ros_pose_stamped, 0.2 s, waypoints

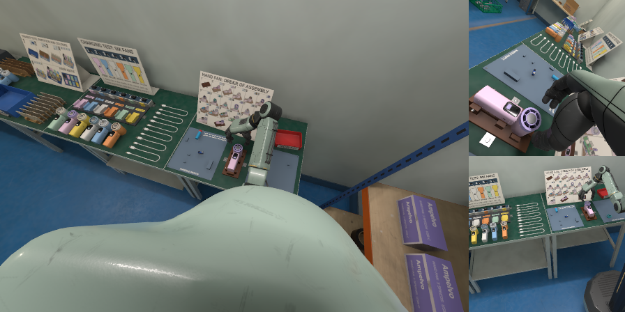R 585 165 915, 0 0 -100, -1 100 0, 61, tips 20 16 149, 31 96 150, 8 96 150, -13 49 80. Base. Head 19 60. Camera 93 22 1649, 47 16 -87, 32 -95 0
pose: {position: {x: 0.5847, y: 0.1653, z: 0.9154}, orientation: {x: 0.006, y: -1.000, z: 0.001, w: 0.001}}
gripper: {position: 0.0609}
thumb: {thumb_x: 0.0197, thumb_y: 0.0158, thumb_z: 0.1488}
index: {index_x: 0.0308, index_y: 0.0957, index_z: 0.1501}
middle: {middle_x: 0.0081, middle_y: 0.0960, middle_z: 0.1499}
ring: {ring_x: -0.0132, ring_y: 0.0486, ring_z: 0.0799}
base: {forward: 0.0000, left: 0.0000, turn_left: 0.000}
head: {pan: 0.327, tilt: 1.047}

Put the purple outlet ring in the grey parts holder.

pose: {position: {x: 0.5727, y: 0.1647, z: 0.9018}, orientation: {x: 0.006, y: -1.000, z: 0.001, w: 0.001}}
gripper: {position: 0.0610}
thumb: {thumb_x: 0.0198, thumb_y: 0.0157, thumb_z: 0.1488}
index: {index_x: 0.0307, index_y: 0.0955, index_z: 0.1501}
ring: {ring_x: -0.0132, ring_y: 0.0486, ring_z: 0.0792}
head: {pan: 0.324, tilt: 1.047}
